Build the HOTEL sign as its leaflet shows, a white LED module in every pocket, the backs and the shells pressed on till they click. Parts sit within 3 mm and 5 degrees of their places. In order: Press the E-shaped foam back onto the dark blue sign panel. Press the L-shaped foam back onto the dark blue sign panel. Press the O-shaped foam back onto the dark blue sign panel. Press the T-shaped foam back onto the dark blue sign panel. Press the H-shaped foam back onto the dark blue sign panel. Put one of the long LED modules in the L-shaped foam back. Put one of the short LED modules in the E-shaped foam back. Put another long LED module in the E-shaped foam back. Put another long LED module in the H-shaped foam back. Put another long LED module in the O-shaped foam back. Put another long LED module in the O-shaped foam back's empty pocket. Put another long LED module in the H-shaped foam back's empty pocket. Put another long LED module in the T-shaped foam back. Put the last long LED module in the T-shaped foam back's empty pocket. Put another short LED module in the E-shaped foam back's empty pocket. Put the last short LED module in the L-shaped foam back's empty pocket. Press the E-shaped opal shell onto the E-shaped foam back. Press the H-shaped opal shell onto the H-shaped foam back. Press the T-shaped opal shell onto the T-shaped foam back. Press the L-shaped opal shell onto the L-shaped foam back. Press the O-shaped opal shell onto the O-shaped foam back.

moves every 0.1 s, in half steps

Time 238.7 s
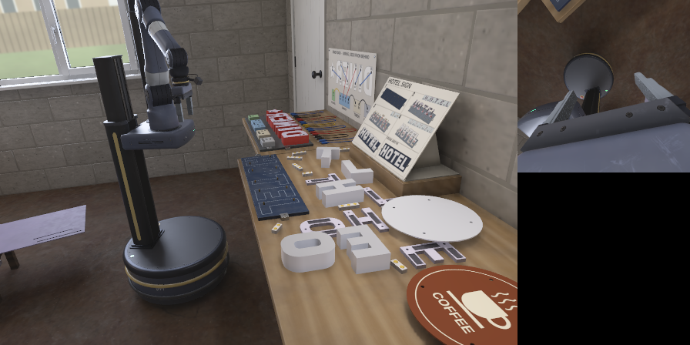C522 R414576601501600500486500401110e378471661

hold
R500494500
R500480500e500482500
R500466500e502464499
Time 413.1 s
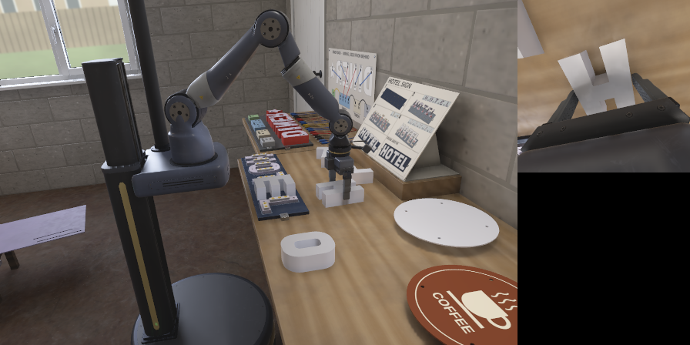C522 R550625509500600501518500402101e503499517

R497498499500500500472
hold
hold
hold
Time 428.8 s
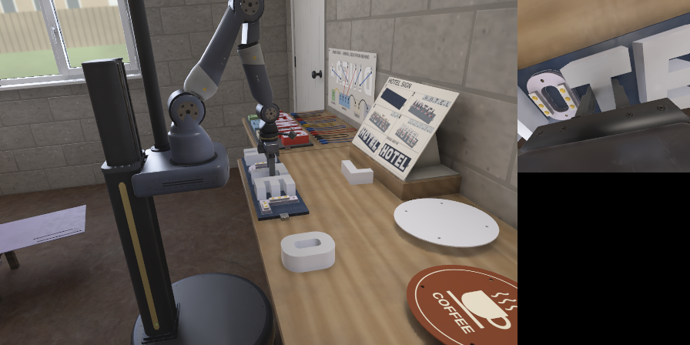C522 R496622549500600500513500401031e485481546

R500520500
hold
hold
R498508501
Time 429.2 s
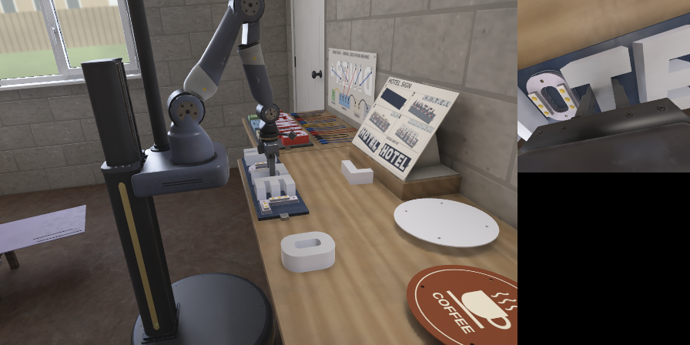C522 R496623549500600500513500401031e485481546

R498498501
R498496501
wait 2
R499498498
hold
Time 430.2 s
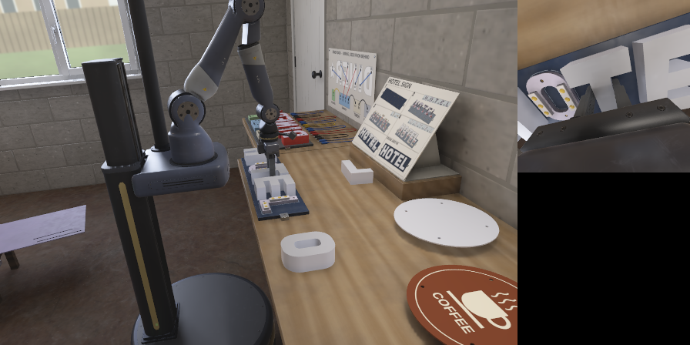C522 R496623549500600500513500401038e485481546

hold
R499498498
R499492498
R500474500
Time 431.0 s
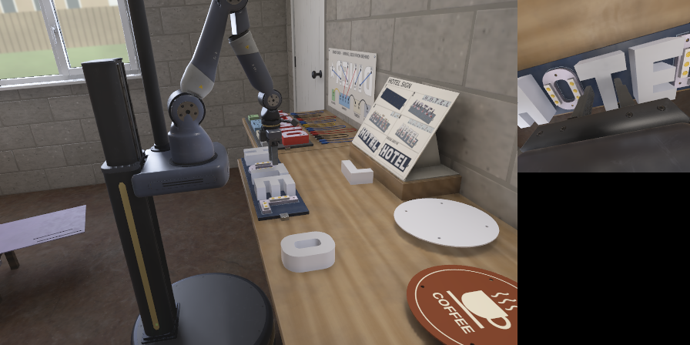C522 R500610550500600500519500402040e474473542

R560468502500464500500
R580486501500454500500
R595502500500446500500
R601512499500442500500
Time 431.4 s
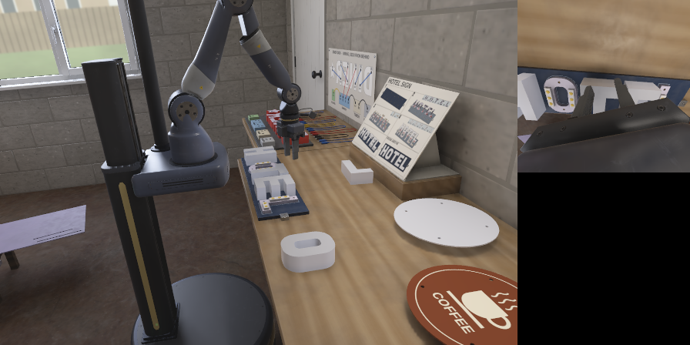C522 R518608550500600501553500415040e477475541

R602514496500440500500
R601512494499442498500
R604512492499440498500
R602512491500440500500
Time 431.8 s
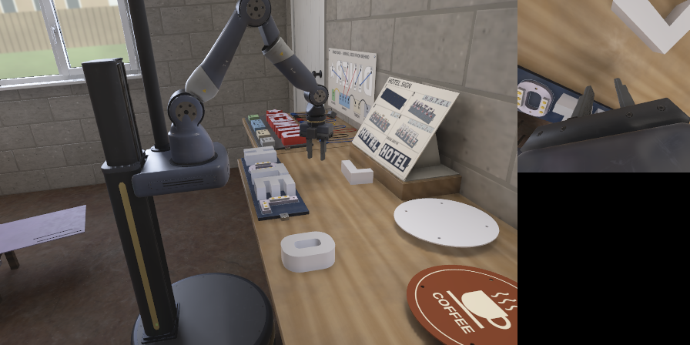C522 R538610549500600500582500442040e490484541

R602514491500440500500
R602514491501442497500
R596514492501444497500
R578512493499454498500
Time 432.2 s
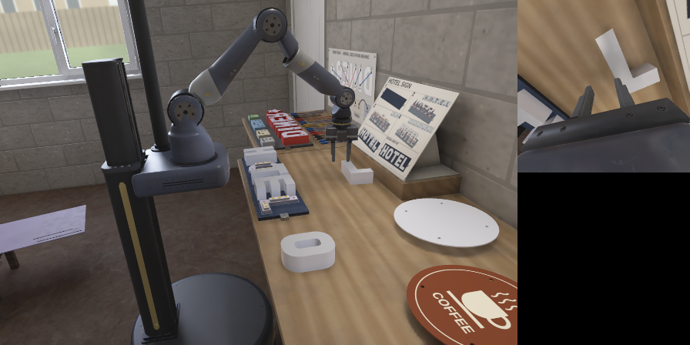C522 R562614548500600500599500487040e501496540

R559510496499464498500
R539508497502476499500
R520506499502488499500
R506504499
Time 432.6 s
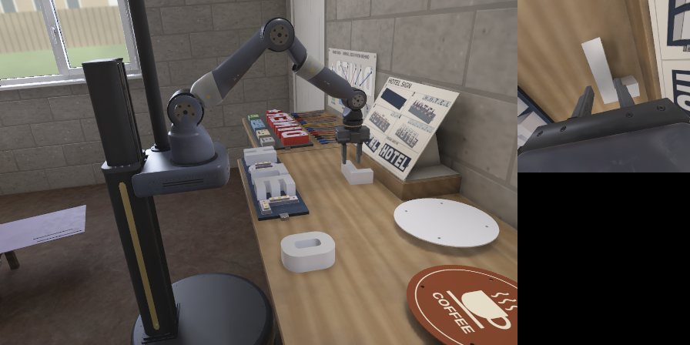C522 R570615547500600501600500502040e506503539

R502502499499498498500
hold
hold
hold
R497510499
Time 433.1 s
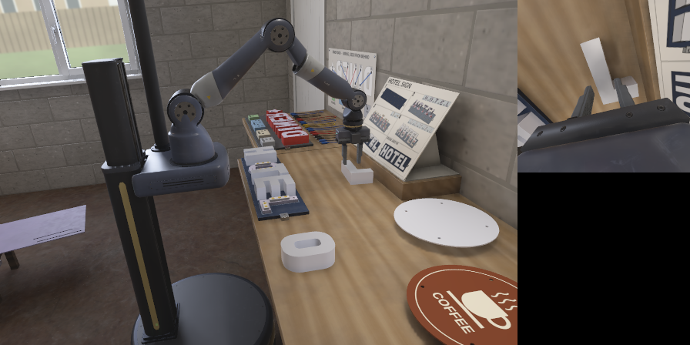C522 R570616547500600500600500503040e507503539

R497524499
R497534499
R499534498
R499526498
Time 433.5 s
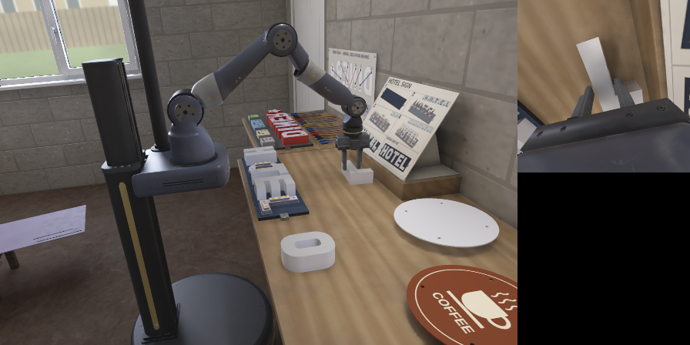C522 R570623547500600500600500503040e509508540

R497518499
R497508499
R497502499500500500474
hold
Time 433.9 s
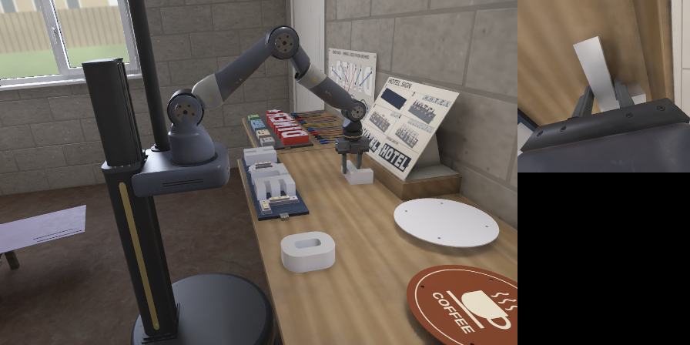C522 R570625547500600500600500503035e510509540

hold
hold
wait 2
R496496497
R489488488499508498500
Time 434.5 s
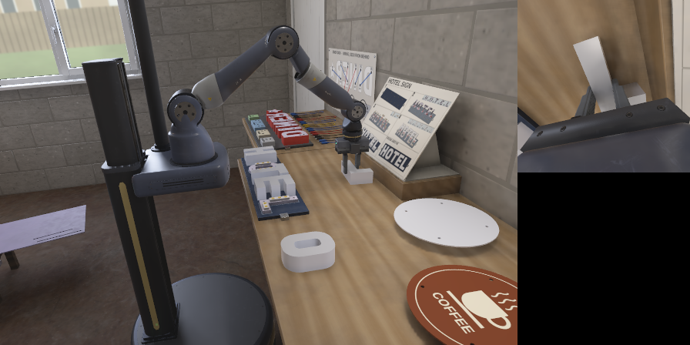C522 R570625547500600500600500503031e510509540

R478480475499516498500
R461472455500528500500
R445468439500538500500
R432468432500546500500
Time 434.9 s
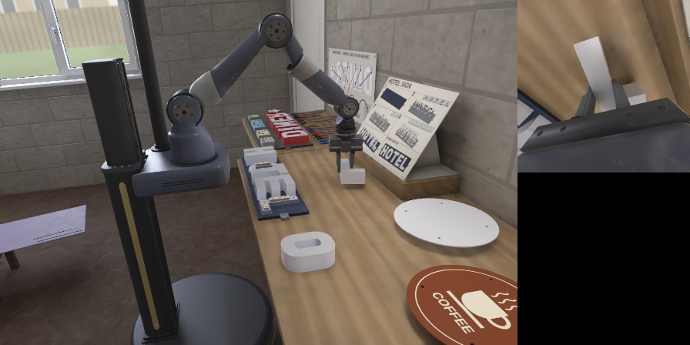C522 R560619536501600500598499478031e505500535

R425468431501548502500
R420470434501550502500
R417470437498550501500
R415472441498550501500
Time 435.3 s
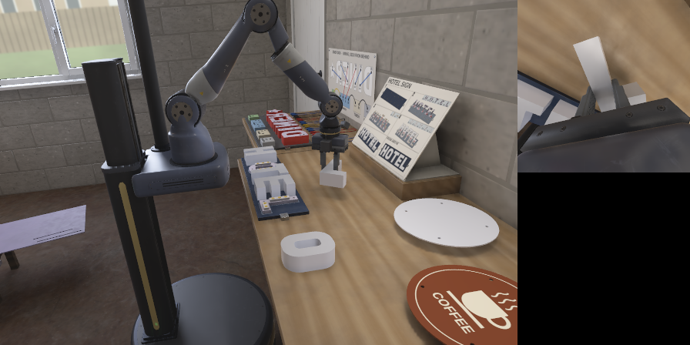C522 R543613522501600500583499444031e495489527

R411472443500550500500
R409472448500550500500
R407474452500550500500
R402480457501550502500
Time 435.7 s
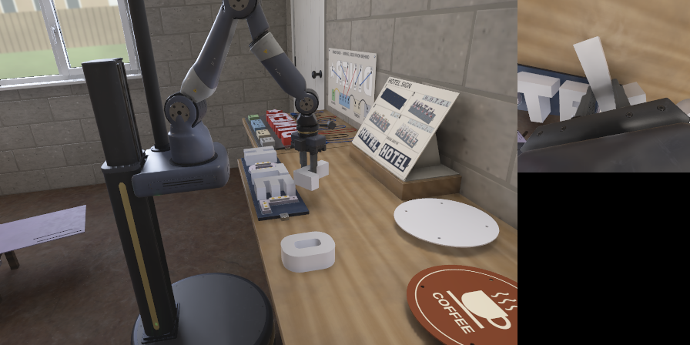C522 R526609513501600500560499420031e483479520

R401488462501550502500
R401498466498550501500
R405512471498548501500
R423526478500540500500
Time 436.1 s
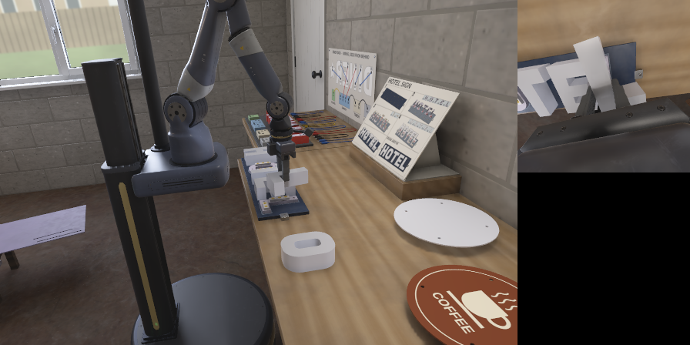C522 R502609505501600500522500403031e473473516

R442536485500528500500
R468534494498514501500
R487524498
R497514499501502502500
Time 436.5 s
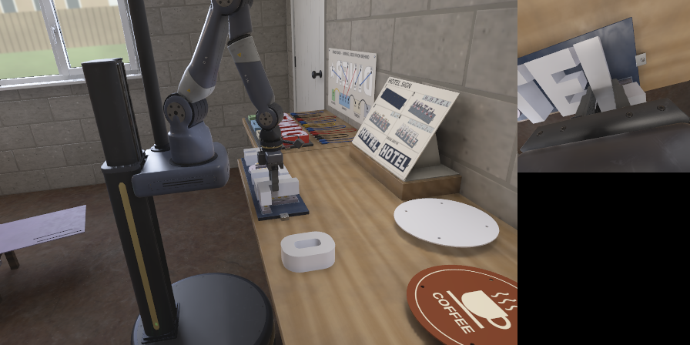C522 R497616503500600499513499401031e476476512

R500508500
hold
hold
hold
R498504501
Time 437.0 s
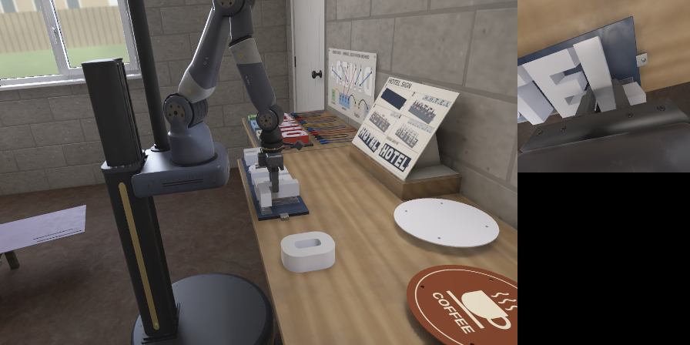C522 R497617503500600500512500401031e478477511

R498508501499498498500
R498514501
R497518499500500500500
R499520498
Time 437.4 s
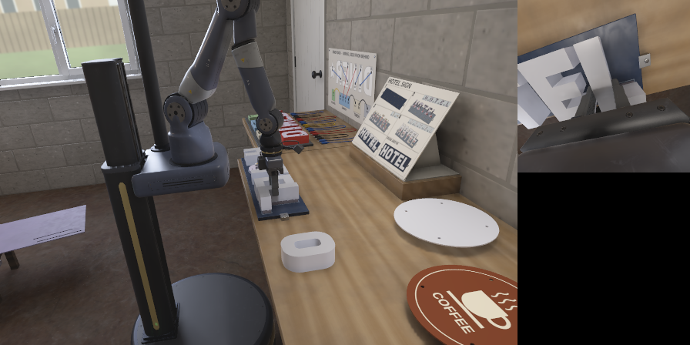C522 R497620503500600500513500401031e481479510

R500520500
R498518501
R498516501
R500516500
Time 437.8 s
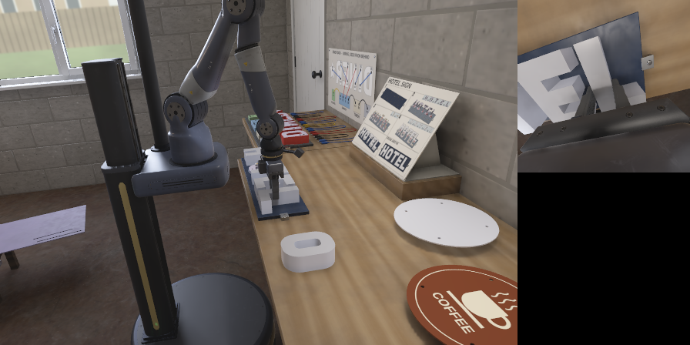C522 R497623503500600500513500401031e484482509

R498520501
hold
hold
R498510501
R498500501
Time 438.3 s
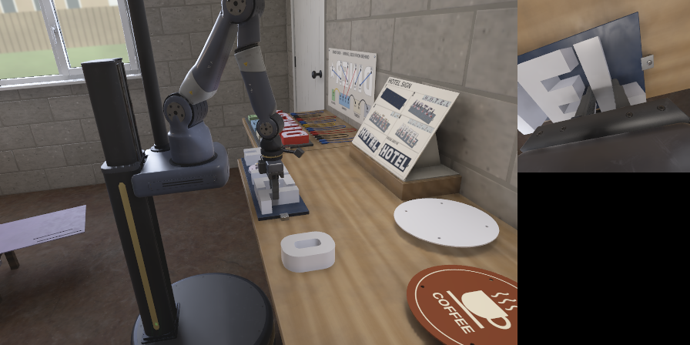C522 R497623503500600500513500401031e484482509

R498498501
hold
hold
R498498501500500500510
R498498501500500500509
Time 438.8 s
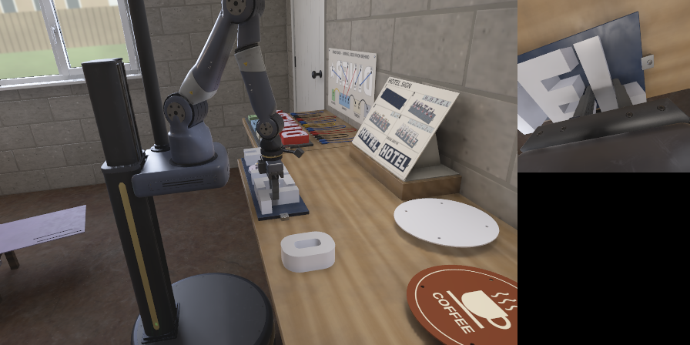C522 R497623503500600500513500401040e484482509

hold
hold
R499490498
R499474498
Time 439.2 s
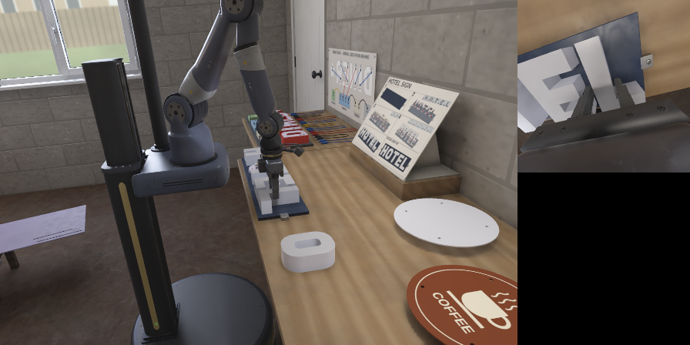C522 R497622503500600500513500401040e483481509

R501460497
R501454497
R502458483
R509472461
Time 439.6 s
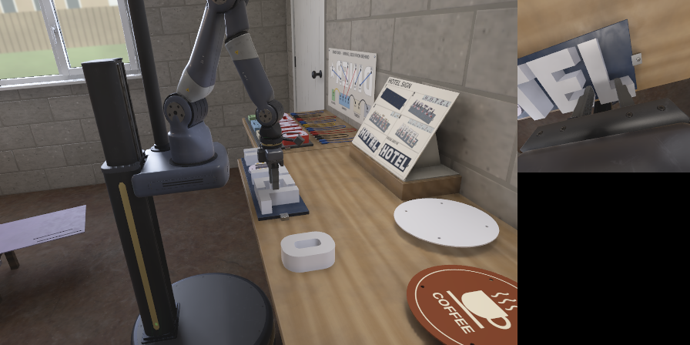C522 R497612501501600500513500401040e474475512

R516486435500500500540
R518498414500500500540
R520504401500500500540
R523510397500500500540
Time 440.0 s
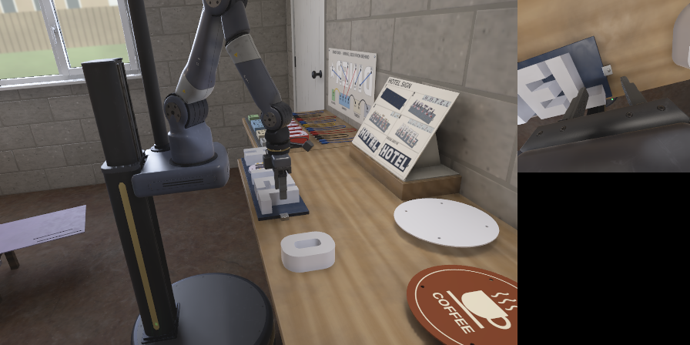C522 R502612482501600500513500401067e472477503

R523510397498498501540
R522508396498498501534
R523506397
R523506397
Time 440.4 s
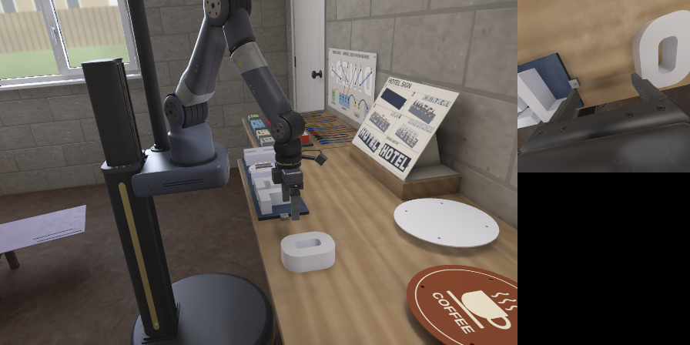C522 R506613462500600500514500401099e474483491

R523504397
R522504400
R519506408
R516506424
